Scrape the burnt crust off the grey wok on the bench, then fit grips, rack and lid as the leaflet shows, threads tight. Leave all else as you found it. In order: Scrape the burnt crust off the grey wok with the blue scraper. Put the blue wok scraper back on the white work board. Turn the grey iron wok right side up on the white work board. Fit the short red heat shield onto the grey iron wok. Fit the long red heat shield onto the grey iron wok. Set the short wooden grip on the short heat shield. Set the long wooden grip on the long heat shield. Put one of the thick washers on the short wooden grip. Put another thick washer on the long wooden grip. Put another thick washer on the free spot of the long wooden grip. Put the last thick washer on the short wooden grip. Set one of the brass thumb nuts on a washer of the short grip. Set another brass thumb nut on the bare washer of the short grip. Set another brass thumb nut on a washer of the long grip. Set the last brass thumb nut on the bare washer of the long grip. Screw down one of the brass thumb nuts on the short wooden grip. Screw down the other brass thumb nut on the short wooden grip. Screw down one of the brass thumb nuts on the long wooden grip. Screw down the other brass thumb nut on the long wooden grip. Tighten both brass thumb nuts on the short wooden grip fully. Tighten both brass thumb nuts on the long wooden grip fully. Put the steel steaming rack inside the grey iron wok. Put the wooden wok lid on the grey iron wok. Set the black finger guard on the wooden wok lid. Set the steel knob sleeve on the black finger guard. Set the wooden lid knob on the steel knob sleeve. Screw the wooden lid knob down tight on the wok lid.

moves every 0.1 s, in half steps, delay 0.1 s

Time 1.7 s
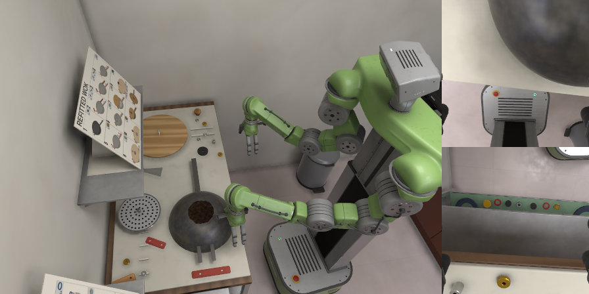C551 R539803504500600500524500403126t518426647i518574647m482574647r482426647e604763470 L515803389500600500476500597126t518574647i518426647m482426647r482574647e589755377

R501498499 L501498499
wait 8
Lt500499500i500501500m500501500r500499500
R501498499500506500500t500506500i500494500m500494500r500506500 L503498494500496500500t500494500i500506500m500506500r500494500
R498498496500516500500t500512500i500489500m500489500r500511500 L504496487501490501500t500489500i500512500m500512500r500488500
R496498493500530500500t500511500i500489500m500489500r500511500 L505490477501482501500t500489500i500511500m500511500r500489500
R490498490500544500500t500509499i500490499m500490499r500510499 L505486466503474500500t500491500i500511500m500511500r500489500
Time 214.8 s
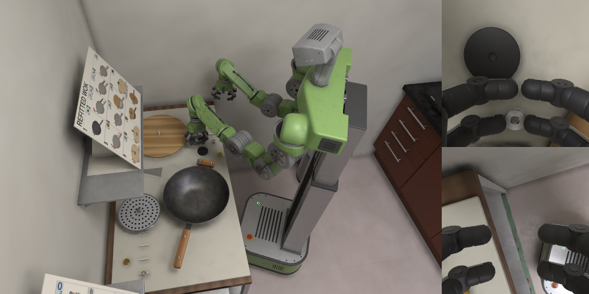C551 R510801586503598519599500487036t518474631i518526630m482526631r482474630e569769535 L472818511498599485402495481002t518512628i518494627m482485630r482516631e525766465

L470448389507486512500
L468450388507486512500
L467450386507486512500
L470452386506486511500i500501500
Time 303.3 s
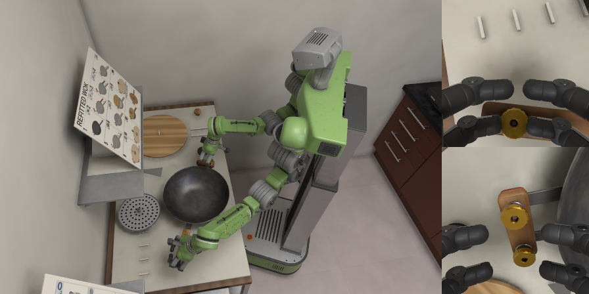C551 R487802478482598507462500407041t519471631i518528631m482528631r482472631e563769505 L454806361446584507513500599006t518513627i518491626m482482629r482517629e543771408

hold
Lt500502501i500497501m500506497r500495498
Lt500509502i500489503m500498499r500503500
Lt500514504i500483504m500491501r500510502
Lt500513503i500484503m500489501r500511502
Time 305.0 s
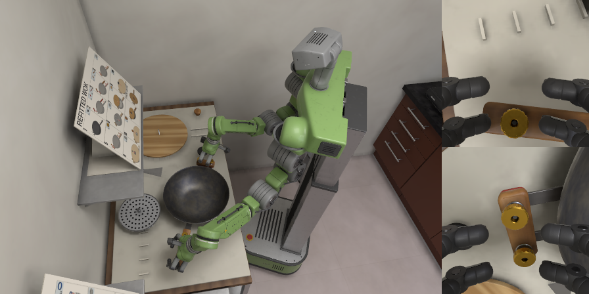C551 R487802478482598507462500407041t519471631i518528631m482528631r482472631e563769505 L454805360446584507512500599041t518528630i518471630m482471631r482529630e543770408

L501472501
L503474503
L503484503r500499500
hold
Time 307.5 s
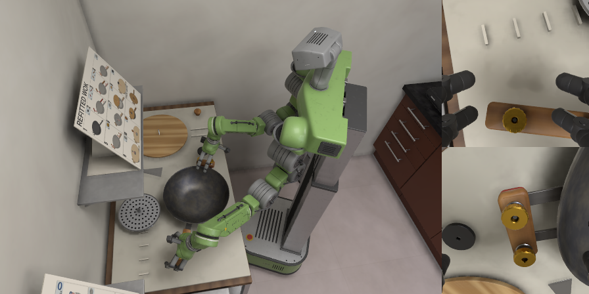C551 R487802478482598507462500407126t519426646i518574647m482574646r482426646e563769505 L454800360446584507513500599097t518558648i518444647m482444647r482555647e542768407

Lt500511499i500487499m500487499r500513499
Lt500504499
hold
hold
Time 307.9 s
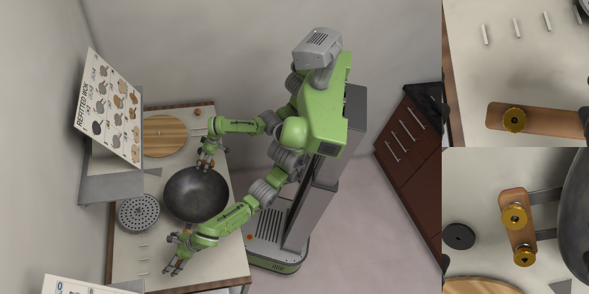C551 R487802478482598507462500407126t519426646i518574647m482574646r482426646e563769505 L454800360446584507513500599126t518574647i518426647m482426647r482573647e542768407

R503490503e499492499 L503490500r500501500e499492499
R503478503e499478499 L503476500e499478499
R501462501e499464499 L501460501e499464499
R503452500e499454499 L501450501e499456499
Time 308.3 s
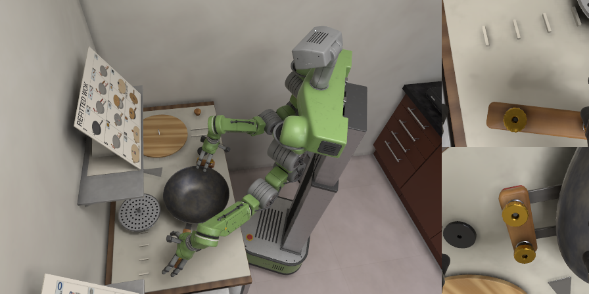C551 R487800478482598507462500407126t519426646i518574647m482574646r482426646e563767505 L454798360446584507513500599126t518574647i518426647m482426647r482574647e542767407

R503444500e499448499 L501442501e499450499
R504444501e499448499 L504444501e499450499
R503448503e499450499 L504448501e499452499
R501452501e499454499 L504452501e500454500
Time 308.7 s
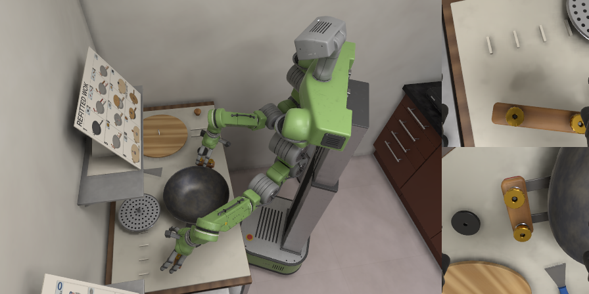C551 R487789478482598507462500407126t519426646i518574647m482574646r482426646e563757505 L454787360446584507513500599126t518574647i518426647m482426647r482574647e542757407

R501452501e499454499 L501452501e499452499
R503452500e499452499 L501452501e499452499
R504454501e500452500 L501452501e499452499
R504454501e500454500 L504452501e500454500
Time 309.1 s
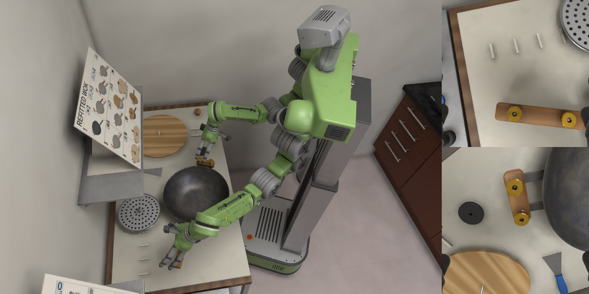C551 R487778478482598507462500407126t519426646i518574647m482574646r482426646e563745505 L454777360446584507513500599126t518574647i518426647m482426647r482574647e542745407

R503454503e499456499 L504454501e500456500
R501458501e499458499 L504458501e500458500
R501472501e500466500 L501470501e500464500
R503486500 L501484501
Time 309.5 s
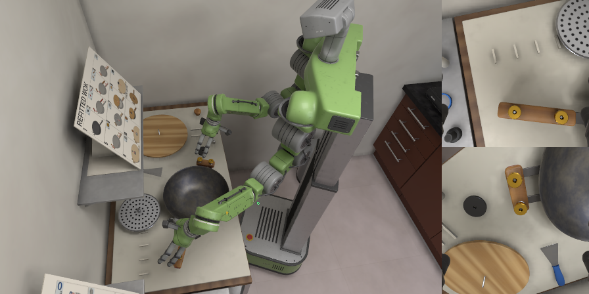C551 R487770478482598507462500407126t519426646i518574647m482574646r482426646e563736505 L454768360446584507513500599126t518574647i518426647m482426647r482574647e542736407

hold
hold
hold
R503496503
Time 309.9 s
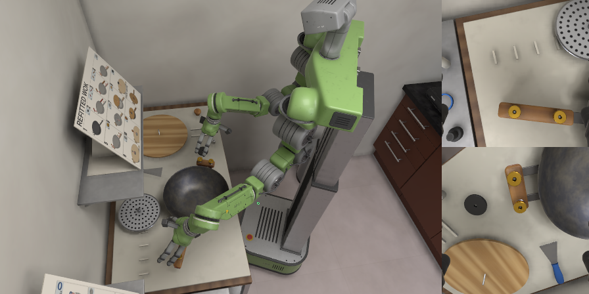C551 R487769478482598507462500407126t519426646i518574647m482574646r482426646e563736505 L454767360446584507513500599126t518574647i518426647m482426647r482574647e542735407

hold
B497506500
B491518500
B484531500
B478542500
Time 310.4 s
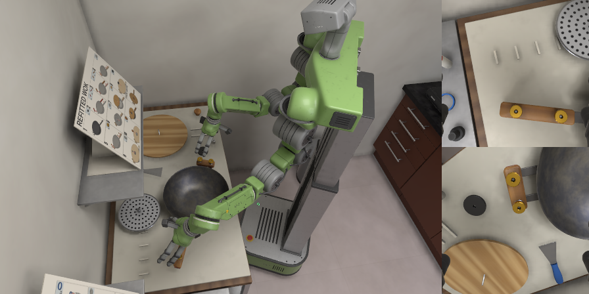C551 R487769475482598506462499407126t519426646i518574647m482574646r482426646e564736498 L454766358446584506513501599126t518574647i518426647m482426647r482574647e543735400

B474548500
B474549500
B476545500
R500500508500500500500 B481536500
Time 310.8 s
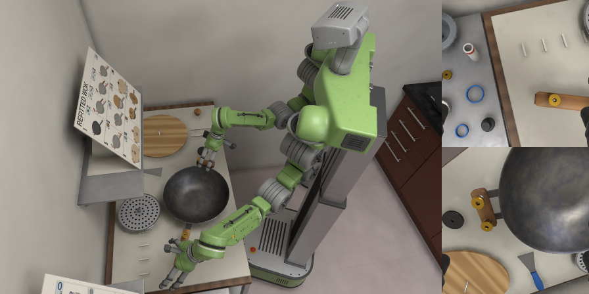C551 R492769451482598508462500407126t519426646i518574647m482574646r482426646e568736477 L459767333446584507512500599126t518574647i518426647m482426647r482574647e547735378

B488524500
B495510500
hold
hold
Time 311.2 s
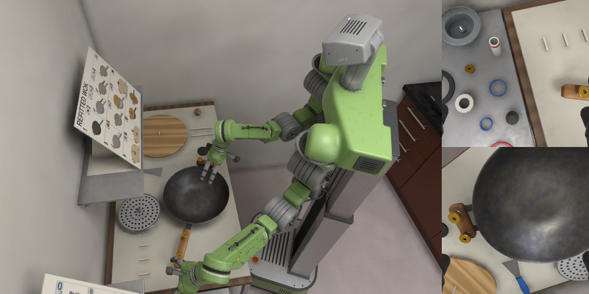C551 R493769441482598508462500407126t519426646i518574647m482574646r482426646e569736470 L460767323446584507513500599126t518574647i518426647m482426647r482574647e548735372

R500500503
hold
hold
L504500493501500501500
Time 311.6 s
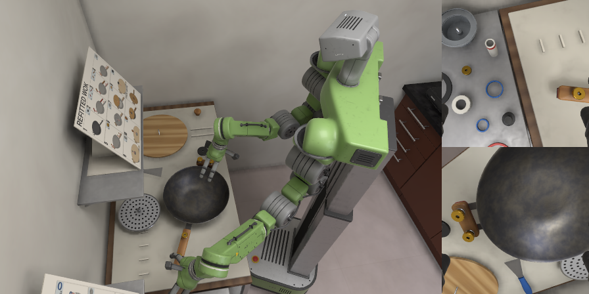C551 R493769444482598507462500407126t519426646i518574647m482574646r482426646e569736470 L460767326446584507513500599126t518574647i518426647m482426647r482574647e548735372

hold
hold
hold
L503498506
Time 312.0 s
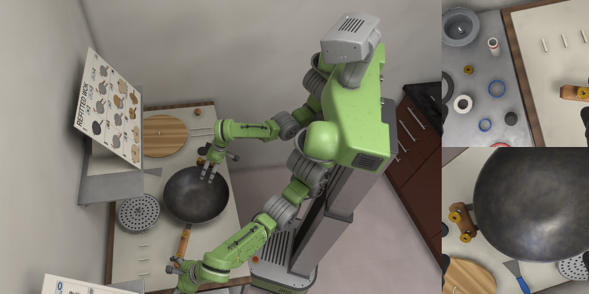C551 R493769443482598507462500407126t519426646i518574647m482574646r482426646e569736470 L460767325445584507513500599126t518574647i518426647m482426647r482574647e548735372

Rt500507500i500494500m500494500r500506500 L503500506t500494500i500506500m500506500r500494500
R503502500500502500500t500513500i500488500m500488500r500512500e499498499 L502504516500500497500t500489500i500511500m500511500r500489500e500512506
R502504507500506500500t500512500i500489500m500488500r500512500e500502503 L501510540498500493500t500489500i500511500m500511500r500489500
R502508516499510499500t500509501i500489500m500489500r500512500 L504520569498502490500t500491499i500511499m500510499r500490499
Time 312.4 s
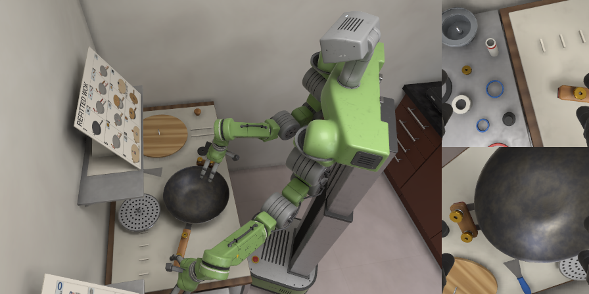C551 R493769443482598507462500408118t519433646i518567647m482567647r482433647e569735470 L460767326446584507513500599119t518567647i518433647m482433647r482567647e548736372

R502512521497512497500t500506501i500489500m500489500r500512500 L503524596497502486500t500494500i500511500m500511500r500489500
R502516527496514499500t500504500i500489500m500489500r500512500 L502532617498502482500t500495500i500511500m500511500r500489500
R502518527496516499500t500505500i500489500m500489500r500512500 L501534624497502480500t500495500i500512500m500512500r500488500
R501518525497518497500t500506500i500489500m500488500r500512500 L501538624497502480500t500493500i500510500m500511500r500489500
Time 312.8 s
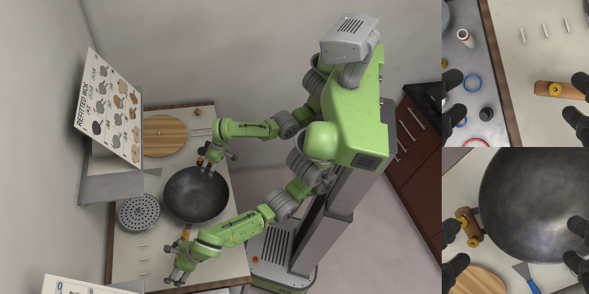C551 R492772447484598507453499412092t519444647i518552647m482551647r482450647e569737472 L460774347456590505514501599092t518556647i518448647m482448647r482552647e552739382

R501518523497518497500t500508500i500489500m500488500r500512500 L501538624497502480500t500492500i500505500m500504500r500496500
R499516524499518499500t500509500i500489500m500488500r500512500 L501538624499504480500t500491500i500503500m500504500r500497500
R501518525499516499500t500509500i500488500m500488500r500512500 L501536624499504480500t500501500i500502500m500502500
R501518525497516497500t500509500i500488500m500488500r500512500 L501536624498502479500t500499500i500509499m500509499r500490499
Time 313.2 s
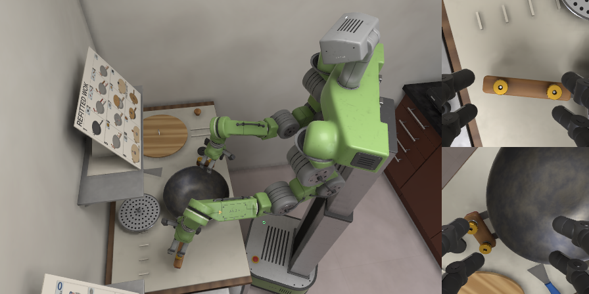C551 R492776451487599507444498418071t519453647i518540647m482539647r482463647e569737473 L459781369468595504515501599076t518548647i518455647m482455647r482545647e552740386

R502518527497518497500t500509500i500488500m500494500r500505500 L501536624497502480500i500501500m500501500r500499500
R502516527497518497500t500511500i500494500m500494500r500505500 L503538626498502482500t500495500
R502516527497516500500t500512500i500496500m500496500 L505542623498502482500t500495500
R501516525497516500500t500502499i500496499m500496499r500504499 L511548614498502482500t500497500
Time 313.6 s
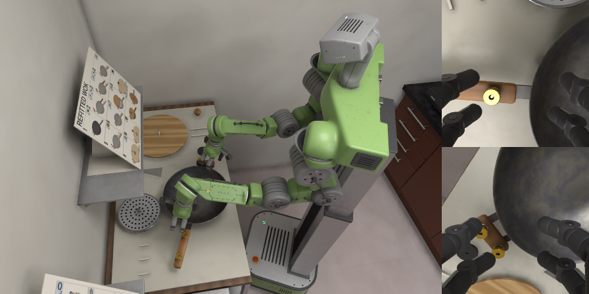C551 R492780457490599507433498426044t519467647i518527647m482528647r482473647e570738475 L459790398483599502516501599071t518545647i518458647m482458647r482542647e546738393

R501518525497518497500t500505498i500489497m500489497r500510497 L523558601498502484500
R501516525497518497500t500502500i500499500m500499500r500501500 L535572588501502487500
R502516524497518497500t500507499i500494499m500494499r500505499 L546584576501502490500
R502518524497516497500t500500501i500505501m500504501r500495501 L550588566501502490500
